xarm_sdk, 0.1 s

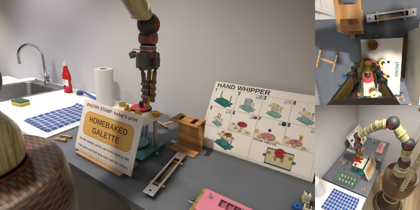R 564 -42 207, -1 0 -100, -100 1 1, 21. Base. Camera -62 -515 448, 78 53 -33, 57 -82 3
arm.set_servo_cartesian([564.0, -41.7, 207.5, 179.5, 0.0, -90.5])
arm.set_gripper_position(137)
base.move(0.0, 0.0, 0.0)

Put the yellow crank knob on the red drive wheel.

arm.set_servo_cartesian([564.4, -42.0, 200.8, 179.4, 0.0, -90.4])
arm.set_gripper_position(1)
base.move(0.3, 0.0, 0.0)
